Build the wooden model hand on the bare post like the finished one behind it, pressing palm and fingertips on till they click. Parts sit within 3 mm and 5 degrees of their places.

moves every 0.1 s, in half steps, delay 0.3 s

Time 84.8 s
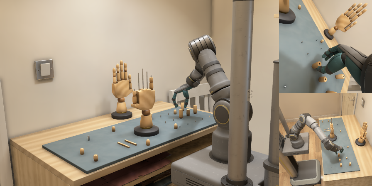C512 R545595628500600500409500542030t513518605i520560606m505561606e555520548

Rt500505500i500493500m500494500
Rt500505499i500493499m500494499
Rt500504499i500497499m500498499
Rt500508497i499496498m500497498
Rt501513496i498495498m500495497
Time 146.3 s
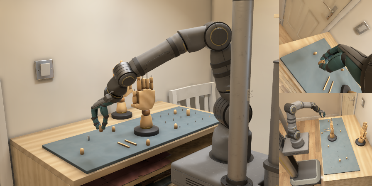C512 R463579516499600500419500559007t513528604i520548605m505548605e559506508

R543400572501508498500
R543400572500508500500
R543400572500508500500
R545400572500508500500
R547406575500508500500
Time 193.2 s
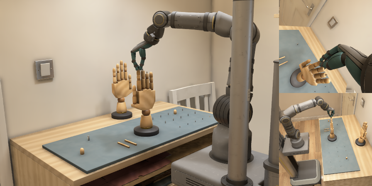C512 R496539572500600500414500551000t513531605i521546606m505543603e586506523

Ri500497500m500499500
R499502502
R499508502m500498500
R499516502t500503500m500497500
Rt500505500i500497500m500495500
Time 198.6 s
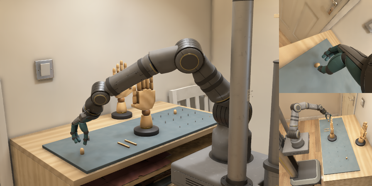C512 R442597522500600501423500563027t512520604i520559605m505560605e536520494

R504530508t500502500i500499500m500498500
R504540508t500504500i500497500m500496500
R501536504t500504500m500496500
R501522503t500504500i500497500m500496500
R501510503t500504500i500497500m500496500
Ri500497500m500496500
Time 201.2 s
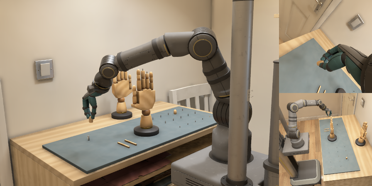C512 R453574532500600500430500571005t513530604i520548605m506547605e547511500

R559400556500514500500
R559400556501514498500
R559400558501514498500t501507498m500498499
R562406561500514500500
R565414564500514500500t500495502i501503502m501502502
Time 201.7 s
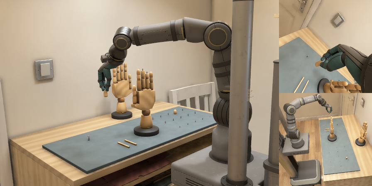C512 R466551545499600500438499578000t513535603i519546604m505543603e561506508

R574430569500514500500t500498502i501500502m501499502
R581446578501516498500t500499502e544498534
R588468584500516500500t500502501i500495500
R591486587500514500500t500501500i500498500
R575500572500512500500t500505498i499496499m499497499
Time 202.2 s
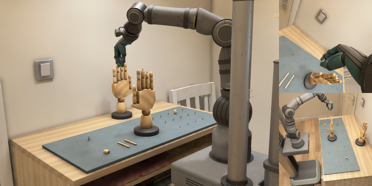C512 R481532559499600500447499585000t513534604i520547606m506543605e570505515

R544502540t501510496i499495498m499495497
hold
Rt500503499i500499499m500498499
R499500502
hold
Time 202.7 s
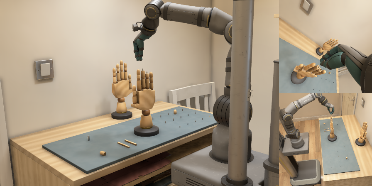C512 R497529574499600500455499589000t513536604i520543605m505541605e581505522

Ri500499500
Rt500497501i501506502m499496497
Rt499481503i500519503m499490485
Rt499471503i497533502m499490470
Rt499465500i494536498m500497464
Rt501472497i495526496m501504473
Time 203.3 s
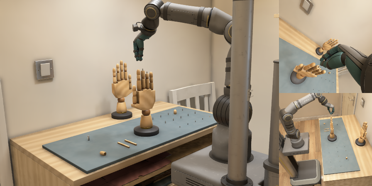C512 R497529574499600500455499589000t513534604i521546606m505540604e581505522

Rt500479496i495515496
hold
Rt500494498i498506498
Rm500501499
R497500495500496500500t500508501i499494501
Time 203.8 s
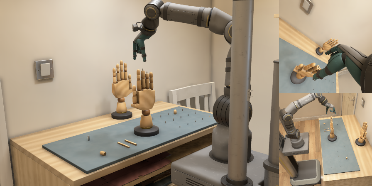C512 R497529574499600500455499589057t512492604i514587605m505536563e581505522

R489498484500486500500t500514501i499488501
R477500467500474500500t500516501
R469504454500464500500t500513500i500489500
R465510448500458500500t500513500i500488500
R465514446500456500500t500513500i500487500
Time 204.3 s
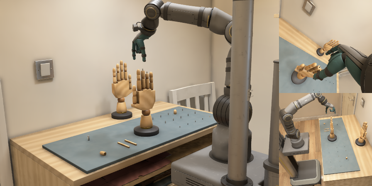C512 R496529572499600500450499587046t513500604i513580605m505537562e581505522

R467522449500454500500t500506500i500488500
R468530451500454500500i500495500e509506522
R469538454498454499500t500501500i500495500e508508526
R472544457498454499500t500502500
R474550459500456500500t500504500
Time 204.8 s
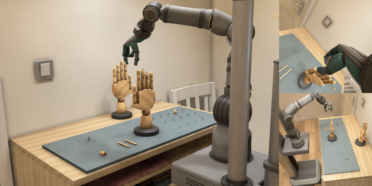C512 R488532560499600501425499566021t513516604i513563605m505537562e583506524

R475556462500456500500i500496500
R475558462500454500500t500501500i500499500
R474560464498454499500t500501500
R474560464499454502500i500501500e489512539
R475560462499456502500e484514541
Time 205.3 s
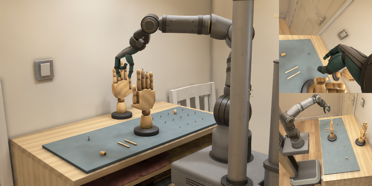C512 R482543550500600500406500535016t513519605i513559605m505537562e584508529

R475560462500454500500e479516544
R475560462500454500500e473518544
R475560462500454500500e467522548
R475560462500456500500
R475558462500456500500
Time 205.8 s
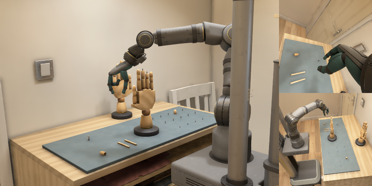C512 R476557541500600500400500499016t513519605i513559605m505537562e581510537

R474558464500456500500
R474558464500454500500
R475560462498454499500
R475560460498454499500
R475560462500456500500
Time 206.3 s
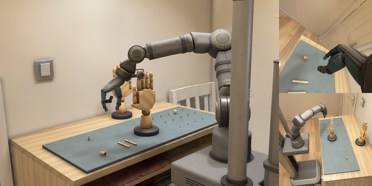C512 R470571532500600500407500464016t513519605i513559605m505537562e572516548

R477560463500456500500
R478560465500456500500
R482560471500460500500
R487558481499468502500
R493548489499478502500
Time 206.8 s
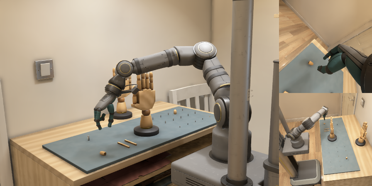C512 R464585523500600500426500433016t513519605i513559605m505537562e559527558

R497528495
R501510498500496500500
hold
R501498503
hold
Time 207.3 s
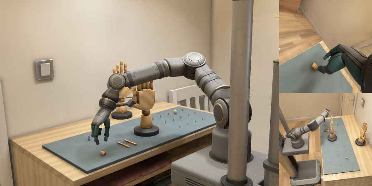C512 R462596519500600500440500420016t513519605i513559605m505537562e550537562

R501504503
R503520505
R502534507500502500500
R503542505
R501540503
R502538501
R500530500
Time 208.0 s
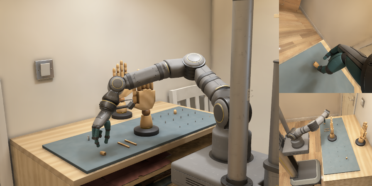C512 R462599520500600500440500420016t513519605i513559605m505537562e550538562

R500518500
hold
hold
Rt500505500i500495500
hold
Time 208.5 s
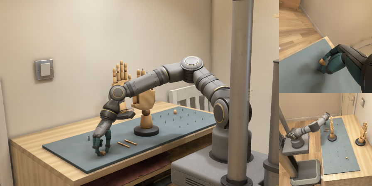C512 R462607520500600500440500420016t513519605i513559605m505537562e548541563

Rt500505500i500495500
Rt500504500i500495500
Rt500504500i500495500
Rt500504500i501494500
Rt500505500i501494500
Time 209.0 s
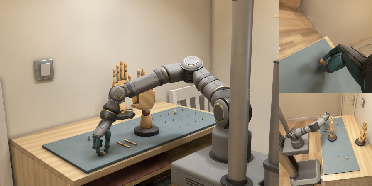C512 R462607520500600500440500420009t513524605i513554605m505537562e548541563

Rt500503499i500497499
Rt501507498i501493497m500500498
Rt501508497i501492496m500500497
Rt501510497i502491497
Rm500500497
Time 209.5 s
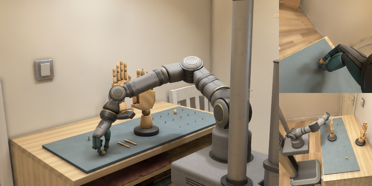C512 R462607520500600500440500420005t513526605i513550606m505537562e548541563

Ri501492498
Rm500500497
hold
hold
R505472504500502500500m500500498
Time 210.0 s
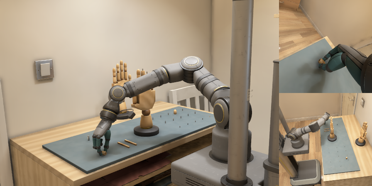C512 R462607520500600500440500420004t513527604i513550605m505537558e548541563

R511450510500506500500
R538444532500518500500
R568460555500530500500m500500498
R590478572500538500500
R598488579500538500500
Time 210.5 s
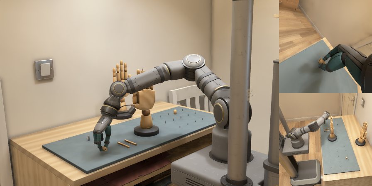C512 R463602521500600500438500422004t513527604i513550605m505537555e550539563

R599496582500538500500
R601498582500538500500
R601498582501540498500
R599500582499540497500
R599500582499540497500
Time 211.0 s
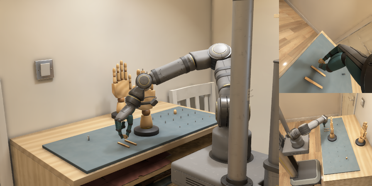C512 R483597537499600500418499443004t513527604i513550605m505537554e575529562

R599502582500538500500e603508452
R601502582501538498500
R599502582501538498500
R599502582501540498500
R599502582500540500500
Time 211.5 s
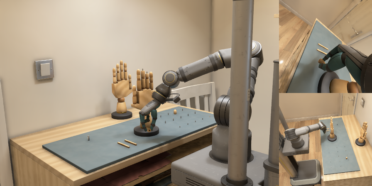C512 R506597555499600500404499470004t513527604i513550605m505537554e601527553

R599502582500538500500
R599502582501538498500
R599502582501538498500
R599502582501540498500e529510457
R595506581500540500500
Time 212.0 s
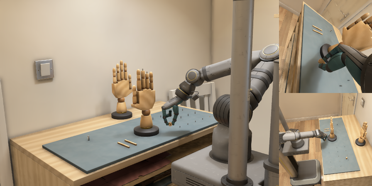C512 R529598574499600500400499501004t513527604i513550605m505537554e619530539

R588510576500538500500
R566524556501530498500
R540536532501520498500
R516530514
hold
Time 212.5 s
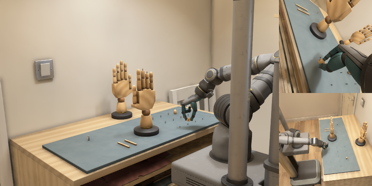C512 R551599592499600500405499531004t513527604i513550605m505537554e625532529

hold
hold
hold
hold
R497502501
R496502501
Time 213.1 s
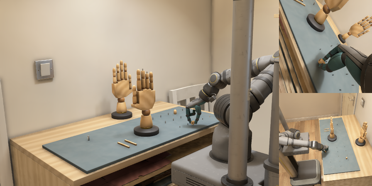C512 R554604595500600500407500537004t513527604i513550605m505537554e626532529

hold
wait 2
R497508501
R497514503501500498500
R497518503
R499514504t501507498i501493498m500501499
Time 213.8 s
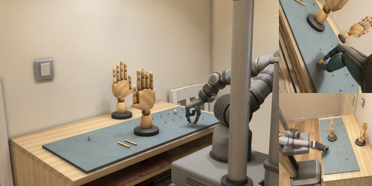C512 R554604594500600500407500537004t513527604i513550605m505537554e625532530

R499508502t500502499i500498499m500500499
R499504502t500499500i500501500m500499500
Rt500499500m500499501
Rt500498500i500502500
Rt500498500i500503500
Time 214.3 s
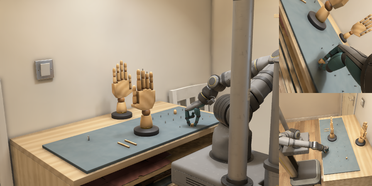C512 R554607595501600501407500537004t513527604i513550606m505538553e625532531

Rt500494500i499508500m500500501
Rt500494500i499510500m500500503
Rt500496500i499510500m500500503
Ri500508500
Rm500500505
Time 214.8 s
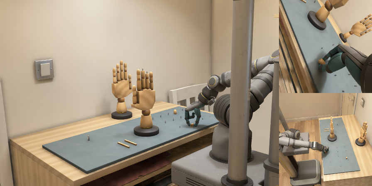C512 R554607595501600501407500537009t513523605i513553605m505537554e625532531

Rm500500505
Rt500501500m500500505
Rt500506499i500495499m500500501
Rt501509498i501491499m500500497
Rm500500497
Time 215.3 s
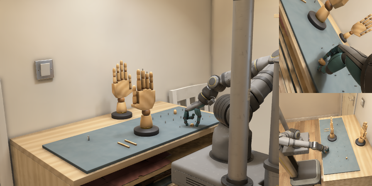C512 R554607595501600501407500537018t513519604i513563605m505536560e625532531

R499496502t500496501i500501501m500500502
R499480502492500504500i499503501m500500502
R501462504483500507500
R503452509473500512500m500500501
R506450515466500514500
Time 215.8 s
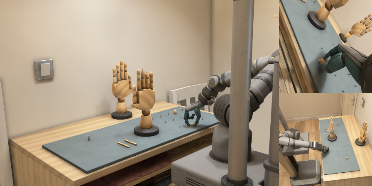C512 R554607595501600501407500537008t513526603i513557605m505536560e625532531

R507460517461500516500t500499500
R506474519459498516500
R506484519459498516500
R508488522459498516500
R509488522459500516500
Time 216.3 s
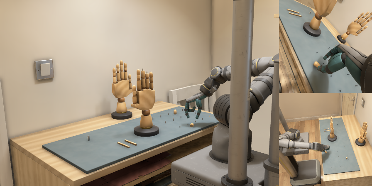C512 R555597597491597477407500537015t513520605i513560605m505536562e626538537

R509492524459500514500
R508500522461500514500
R506508519464500513500
R506518515471500511500e482528534
R503524511481500506500e483516526
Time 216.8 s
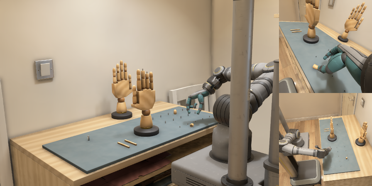C512 R556594600481584450407500536016t513520605i513560605m505536562e624545547

R500518506e489506513
R499508502497500501500e496502505
hold
hold
hold
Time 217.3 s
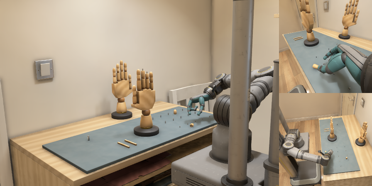C512 R557597603475571434407500536016t513520605i513560605m505536562e620551554

R494514492500504500500e503490492
R489528482500508500500e506486487
R487538475e510488484
R486538474
R487536477
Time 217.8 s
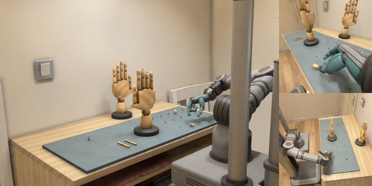C512 R557599602474571434407500537016t513520605i513560605m505536562e621551554

R489532477
R492522485
R496510492
hold
Rt500504500i500497500
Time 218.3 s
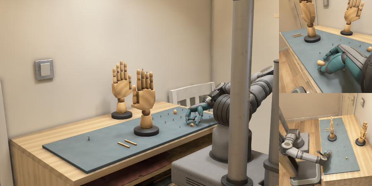C512 R554607596472571435408500539016t513520605i513560605m505536562e623550551

Rt500505500i500495500
Rt500506500i500495500
Rt499505500i500494500
Rt499505500i500494500
Rt500505500i501494500
Rt500506500i501494500
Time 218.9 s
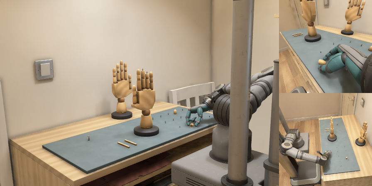C512 R554607596472571435408500539010t513524605i513556606m505536562e623551551

Rt500503499i501497499
Rt500507498i501493498m500500499
Rt500508497i501492497m500500497
Rt500506498i500496499
Rm500500497
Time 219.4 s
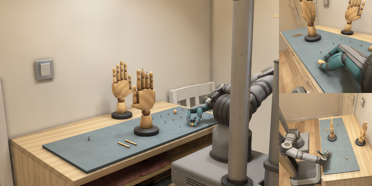C512 R554607596472571435408500539004t513527606i513551606m505536562e623551551

Rm500500498
Rm500500498
hold
hold
R498486499506504494500
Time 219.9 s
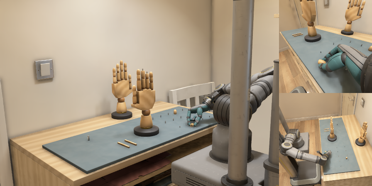C512 R554607596472571435408500539004t513527605i513551606m506536559e623551551

R498472499513508485500
R502458501520514477500
R505456504524516472500
R507464504527518469500
R505476504527518469500
R505486504527518469500
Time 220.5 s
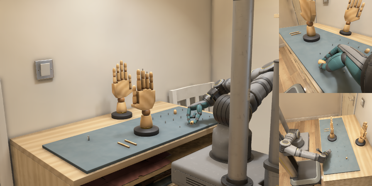C512 R554604596475577441410504544004t513527605i513551606m506536557e623544548

R505490504527518469500
R507492504527518469500
R506494506528516467500
R506494508528516467500
R506496508527516469500
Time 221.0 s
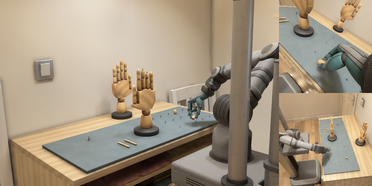C512 R556599598489592462420514558004t513527605i513551606m506536557e618527537

R508496507527518469500
R508496507529518470500
R508496509530518468500
R508498509528518467500
R509500510527518469500
